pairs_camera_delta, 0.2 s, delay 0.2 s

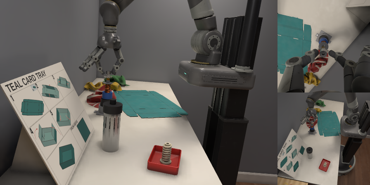R -146 -107 1180, -8 97 24, -89 4 -45, 32, tips 0 -29 176, 30 123 159, 0 26 178, -30 121 161. Camera 405, 8 -97 -24

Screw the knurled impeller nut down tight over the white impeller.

position x=+0 y=+0 z=+0 rotation rx=+3.6 ry=-45.6 rz=-11.1 grip=-5 thumb thumb_x=+0 thumb_y=+4 thumb_z=+0 index index_x=+0 index_y=+3 index_z=-3 middle middle_x=+0 middle_y=-4 middle_z=+0 ring ring_x=+0 ring_y=+4 ring_z=-3
